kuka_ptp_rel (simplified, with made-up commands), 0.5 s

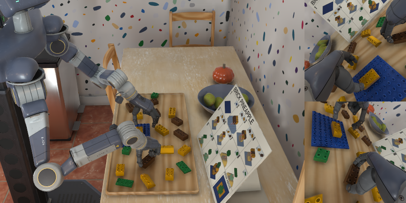R joints 62 42 -75 96 61 -72 -32, 479 -180 768, 0 0 -100, 61 79 0, 61, tips 15 8 124, 24 85 126, 6 85 126, -10 40 66, -22 39 60. L joints 21 41 -71 104 13 -90 50, 470 13 805, 0 0 -100, -99 15 0, 63, tips 15 -8 124, 24 -87 125, 6 -86 125, -10 -41 60, -22 -40 54. Torso joints 494. Base. Camera 512 -1270 1734, 0 84 -54, 100 -1 -2

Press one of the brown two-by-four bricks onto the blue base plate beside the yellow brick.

R: PTP_REL {A1 -2.96, A2 3.08, A3 2.12, A4 2.61, A5 3.12, A6 -3.43, A7 1.35}
R: GRIP(42.9)
R: SET_thumb({thumb_x 3.8, thumb_y 43.6, thumb_z -11.0})
R: SET_index({index_x -1.9, index_y -18.0, index_z -3.1})
R: SET_middle({middle_x -1.6, middle_y -22.4, middle_z -5.4})
R: SET_ring({ring_x 0.3, ring_y -0.1, ring_z -3.3})
R: SET_little({little_x 0.9, little_y 0.0, little_z -3.1})
L: PTP_REL {A1 6.42, A2 13.26, A3 6.56, A4 -25.74, A5 37.71, A6 21.72, A7 -52.14}
L: GRIP(67.3)
L: SET_ring({ring_x 0.1, ring_y -0.3, ring_z 0.6})
L: SET_little({little_x -0.8, little_y -0.2, little_z 0.8})
